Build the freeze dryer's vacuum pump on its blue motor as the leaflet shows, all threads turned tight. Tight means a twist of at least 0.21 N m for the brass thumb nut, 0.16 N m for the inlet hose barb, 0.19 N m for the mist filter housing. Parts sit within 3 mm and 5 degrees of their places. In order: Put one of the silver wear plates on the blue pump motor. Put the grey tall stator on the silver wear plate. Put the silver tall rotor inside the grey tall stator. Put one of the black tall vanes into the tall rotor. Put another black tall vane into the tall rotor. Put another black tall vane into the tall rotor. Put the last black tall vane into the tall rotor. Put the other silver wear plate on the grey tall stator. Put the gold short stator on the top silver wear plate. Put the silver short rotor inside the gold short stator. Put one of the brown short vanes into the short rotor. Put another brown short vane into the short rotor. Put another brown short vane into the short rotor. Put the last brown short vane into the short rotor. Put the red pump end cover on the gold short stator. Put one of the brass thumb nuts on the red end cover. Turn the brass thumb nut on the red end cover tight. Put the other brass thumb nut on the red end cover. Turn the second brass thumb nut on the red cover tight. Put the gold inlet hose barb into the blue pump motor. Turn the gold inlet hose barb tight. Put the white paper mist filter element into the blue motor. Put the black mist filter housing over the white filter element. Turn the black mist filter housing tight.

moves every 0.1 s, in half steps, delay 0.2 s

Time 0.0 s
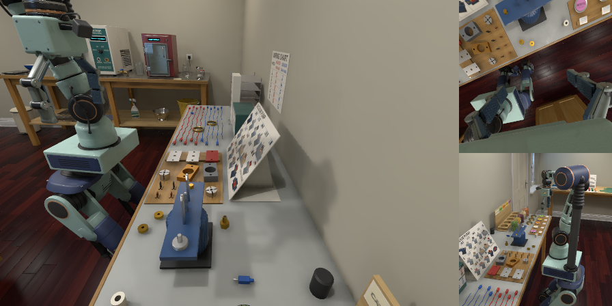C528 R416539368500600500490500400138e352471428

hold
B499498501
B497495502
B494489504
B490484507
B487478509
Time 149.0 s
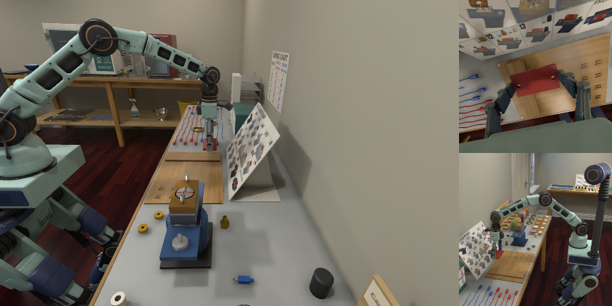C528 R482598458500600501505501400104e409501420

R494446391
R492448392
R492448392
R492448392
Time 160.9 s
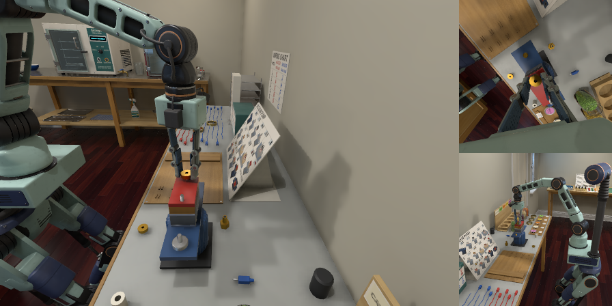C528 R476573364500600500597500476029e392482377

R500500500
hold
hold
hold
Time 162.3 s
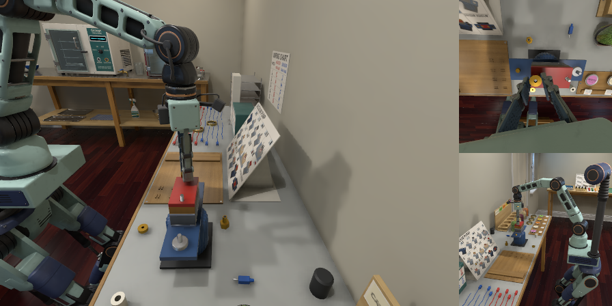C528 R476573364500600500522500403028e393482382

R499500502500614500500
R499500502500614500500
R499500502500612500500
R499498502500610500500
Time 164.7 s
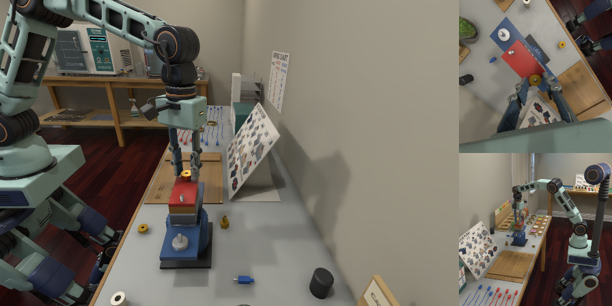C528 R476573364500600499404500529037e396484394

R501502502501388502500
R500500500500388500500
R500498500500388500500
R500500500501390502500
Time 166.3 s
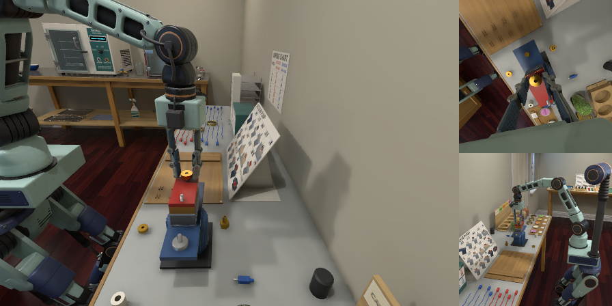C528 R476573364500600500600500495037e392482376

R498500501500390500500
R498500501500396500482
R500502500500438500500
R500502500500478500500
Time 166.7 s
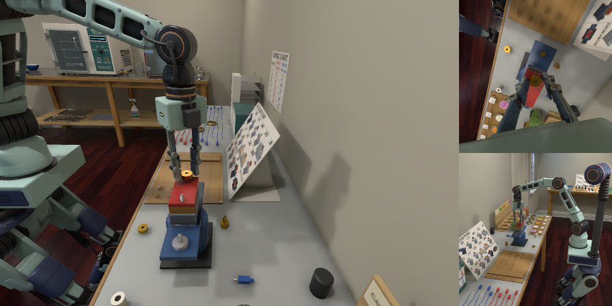C528 R476573364500600499570501572037e391483372

hold
hold
hold
R500500500500508500500
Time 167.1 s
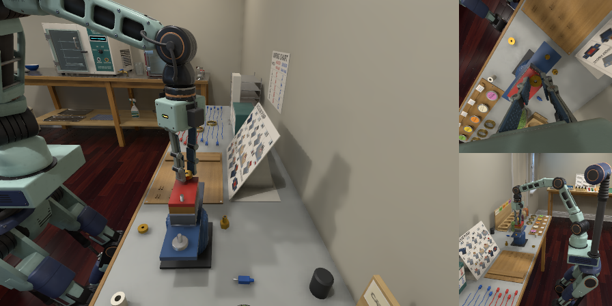C528 R476573364500600499555501584027e391483370

R500500500500548500500
R500500500500590500500
R500500500499606498500
R500500500499610498500
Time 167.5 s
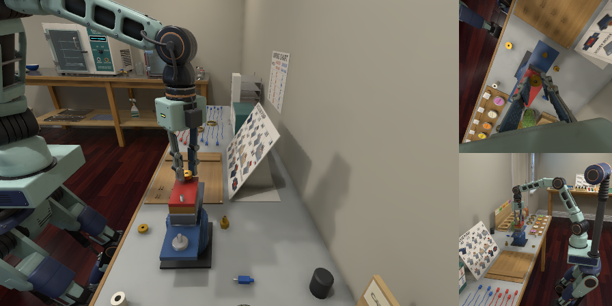C528 R476573364500600499574501567027e391483371

R500500500499610498500
R500500500499610498500
R500500500499610498500
R500500500499612498500
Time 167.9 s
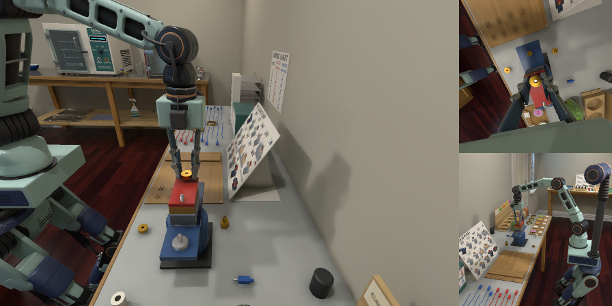C528 R476573364499600499600501490027e392483376

R498500501499610498500
R498500501499610498500
R498498501499612498500
R498498501498610499500
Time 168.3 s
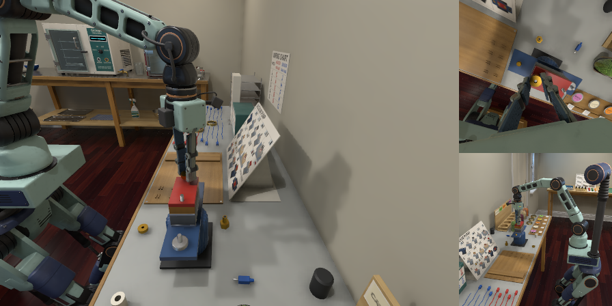C528 R476573364499600500558500419027e393482380

R498498501498612499500
R498498501499612498500
R498498501499612498500
R499498502500610500500
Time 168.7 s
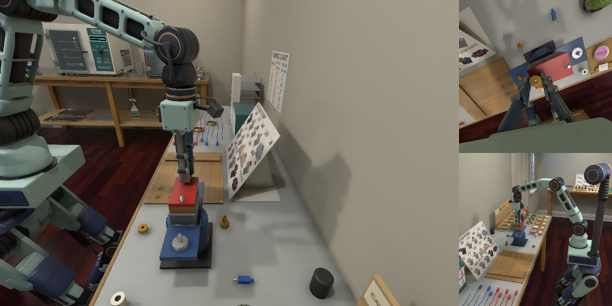C528 R476574364500600500477500403027e394482384

R499498502500612500500
R499498502499610498500
R499498502499610498500
R499498502499610498500
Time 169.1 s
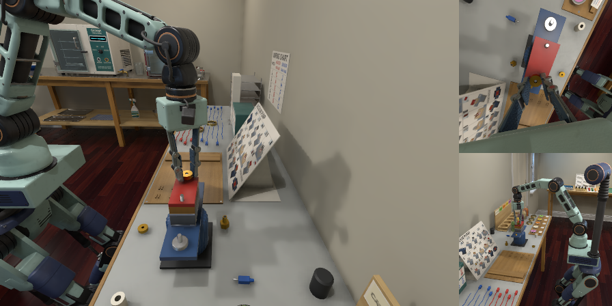C528 R476574364499600499412499452027e395483388

R499498502499612498500
R501498502499612498500
R501498502499612498500
R501498502499612496500
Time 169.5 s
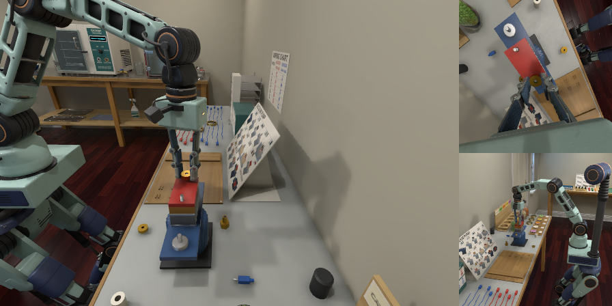C528 R476574364499600499406499534027e396484392

R501498502499612496500
R501498502499602498500e507508529
R501498502499564498500
hold
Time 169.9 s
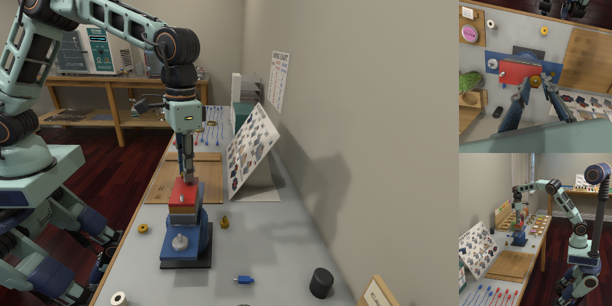C528 R476574364499600500463500593027e398485397

hold
hold
R502496501498500501510
hold
R501498502
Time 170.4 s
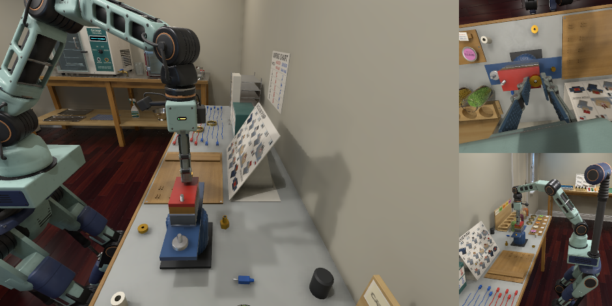C528 R476574364499600500480500598027e398486400

hold
R499502498500474500500
R499500498500430500500
R499500498500400500500
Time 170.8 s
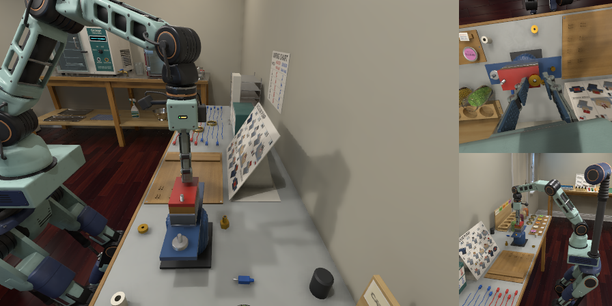C528 R476573364499600499481501598037e398486400

R500500500501388502500
R501500502501388502500
R500500500501388502500
R498500501501388502500
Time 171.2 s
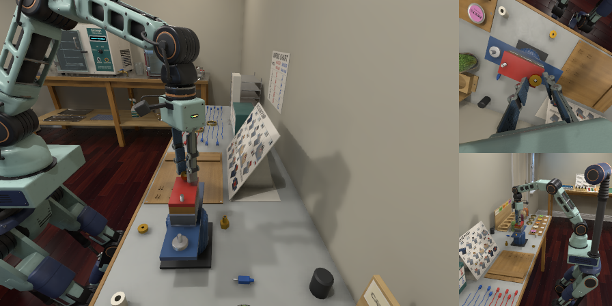C528 R476574364499600499424500565037e397484396

R500500500500390500500
R500500500500390500500
R500500500501390502500
R500500500501388502500
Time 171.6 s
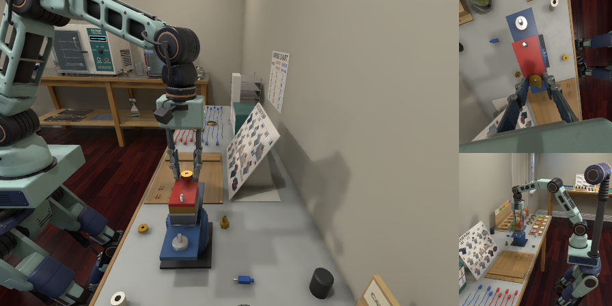C528 R476574364500600499401500486037e395483391

R500500500501386502500
R500500500500388500500
R500500500500390500500
R500500500501390502500
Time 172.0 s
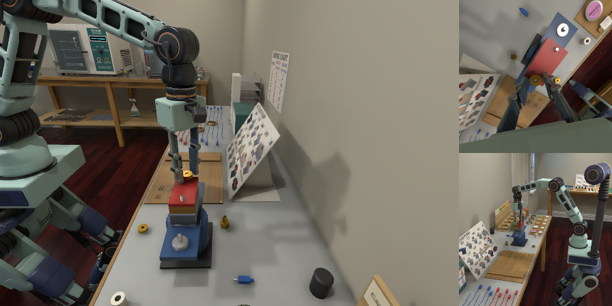C528 R476573364499600499445499416037e394482386

R500500500501390502500
R500502500501390502500
R500502500500388500500
R500500500500390500500
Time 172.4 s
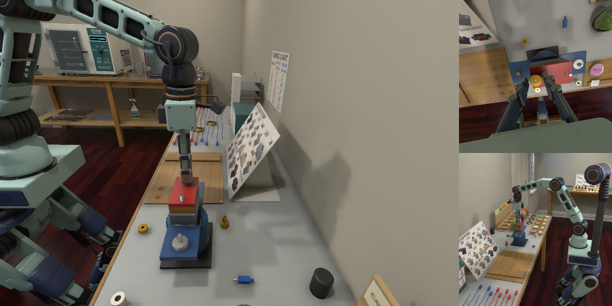C528 R476573364500600500525500403037e393482382

R499500498498390501500
R500500500498388501500
R500500500501388502500
R500500500501390502500
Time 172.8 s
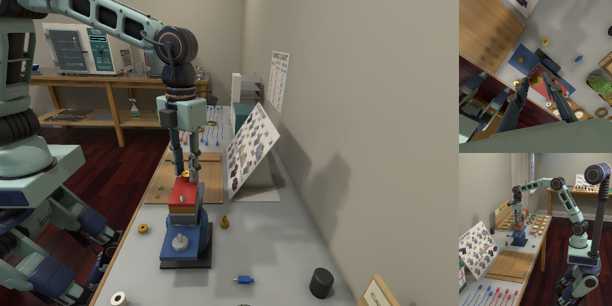C528 R476573364500600499589500455037e392482378

R500502500501390502500
R501500502501390502500
R500500500500388500500
R500500500500412500481
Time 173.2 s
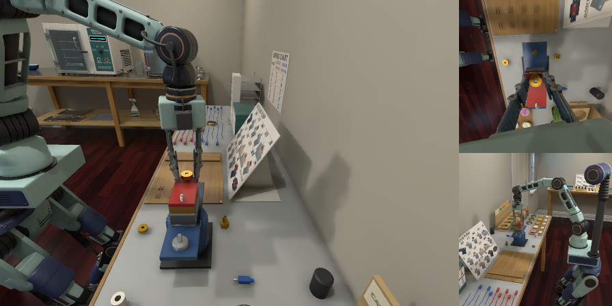C528 R476574364499600499593501537037e392483374

R500500500500458500500
hold
hold
hold
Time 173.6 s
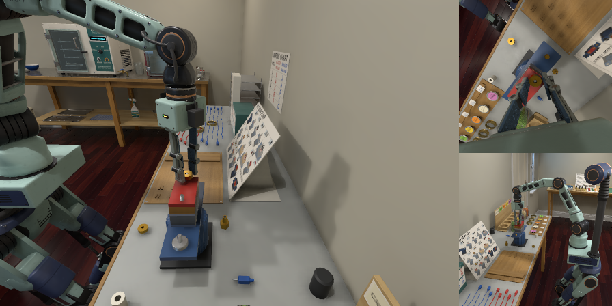C528 R476573364500600499555501583028e391483371

hold
R500500500500526500500
R500500500502570499500
R500500500500602500500
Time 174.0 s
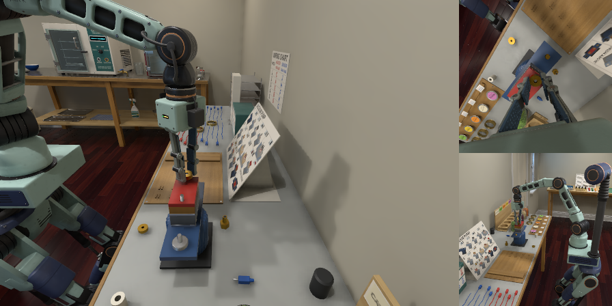C528 R476573364500600499555501583027e391483371

R500500500499610498500
R500500500499610498500
R500500500499612498500
R500500500499612498500
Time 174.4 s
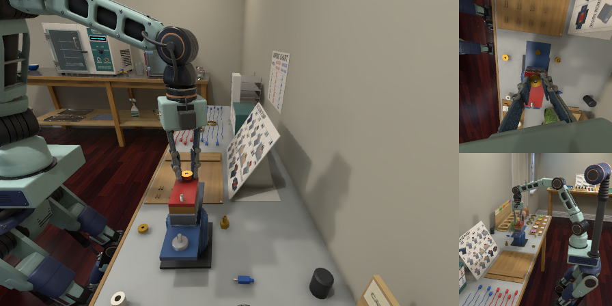C528 R476573364499600499595501532027e392483374

R500500500499612498500
R498500501499612498500
R498500501499612498500
R498500501498610499500
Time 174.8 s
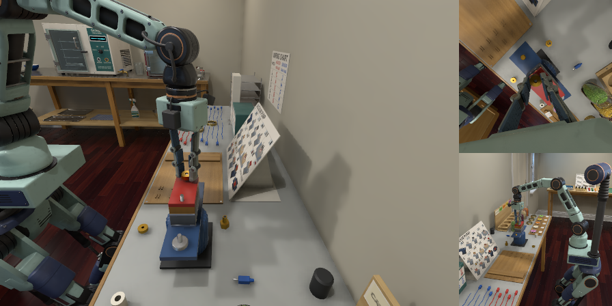C528 R476574364499600500587501450027e393483378

R498500501498612499500
R498500501498612499500
R498500501498612499500
R498500501499612498500
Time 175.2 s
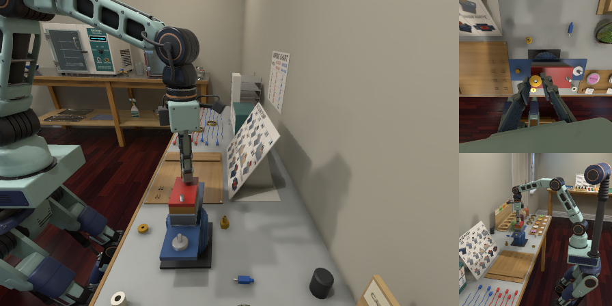C528 R476574364499600500520500402027e393482382

R499500502499612498500
R499500502500610500500
R499498502500610500500
R499498502499612498500
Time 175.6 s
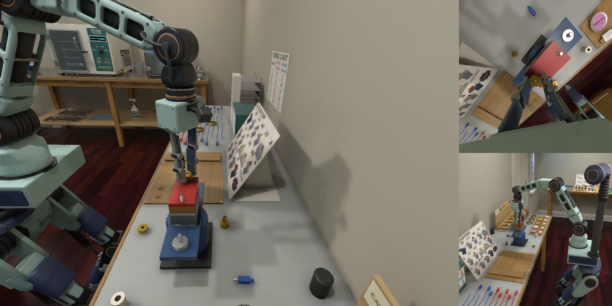C528 R476574364500600500439500420027e394482387

R499498502499612498500
R501498502499612498500
R501498502499612498500
R501498502499612498500
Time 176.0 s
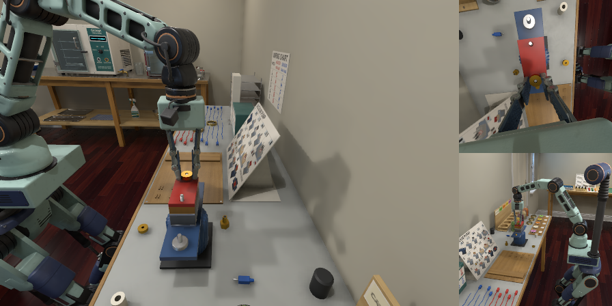C528 R476574364499600499400499492027e395483391

R501498502499610498500
R501498502499612496500
R501498502499612496500
R501498502499584496500
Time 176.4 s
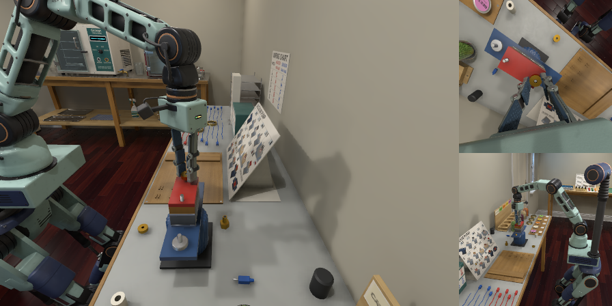C528 R476574364499600500428499569027e397485395

R501498502498542499500
hold
hold
R501498502499498498510
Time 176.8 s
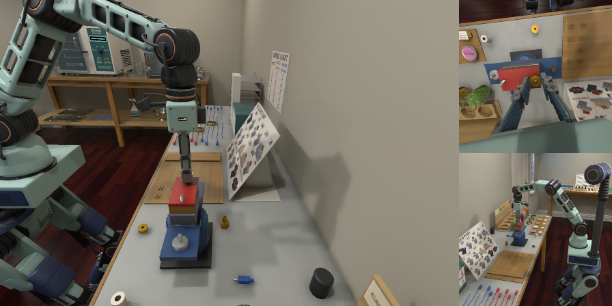C528 R476574364499600500480500598027e398486399

hold
hold
hold
R499500498498492501500
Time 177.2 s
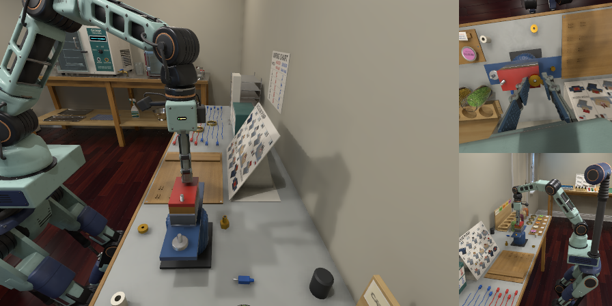C528 R476574364500600500480500598037e398485399

R499500498499454502500
R500500500501412502500
R500500500501390502500
R500500500501388502500
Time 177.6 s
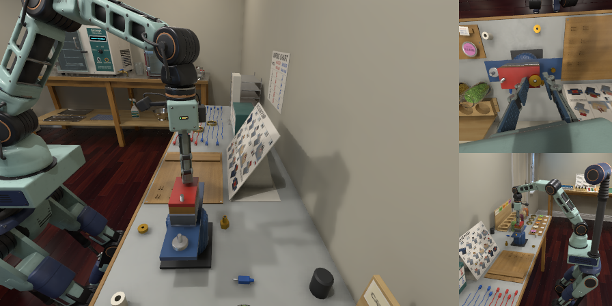C528 R476574364500600499466501594037e398485398

R500500500501388502500
R499500498500388500500
R499500498500390500500
R500500500501388502500
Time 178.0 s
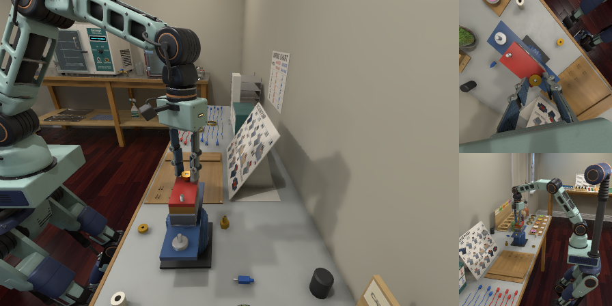C528 R476574364499600499407500538037e396484393

R501502502501390502500
R500500500500388500500
R499500498500390500500
R500500500501388502500
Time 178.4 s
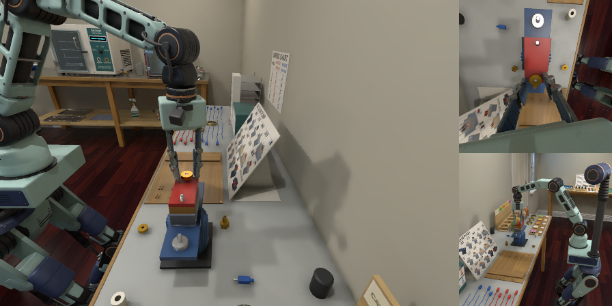C528 R476574364499600499410499455037e395483389

R500500500499392502500
R500500500501390502500
R498500501501388502500
R500502500500388500500
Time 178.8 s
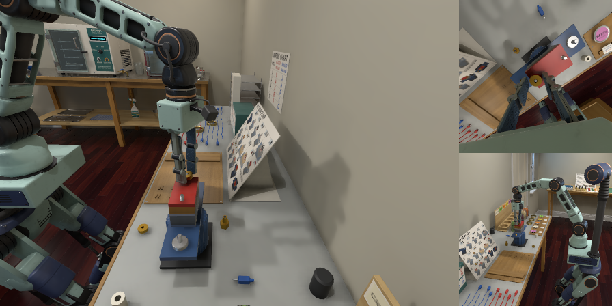C528 R476574364500600499473499404037e394482384

R501500502500390500500
R500500500501388502500
R499500498501388502500
R500502500500390500500
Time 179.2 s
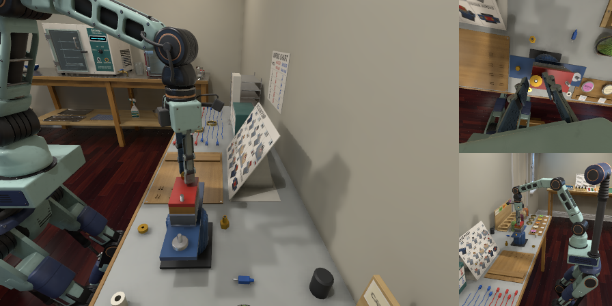C528 R476574364500600499554499416037e393482380

R500500500500388500500
R500500500499390502500
R500500500501390502500
R501500502500390500500
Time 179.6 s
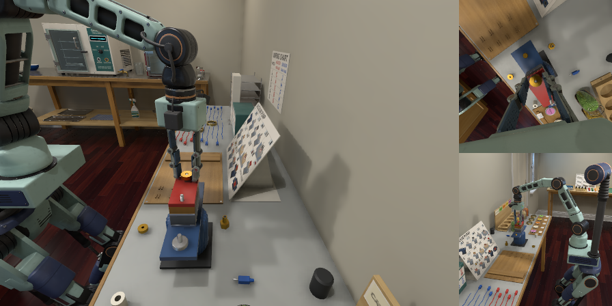C528 R476574364500600499599500485037e392482376

R500500500500390500500
R500500500500394500481
R500502500500438500500
R500502500500478500500
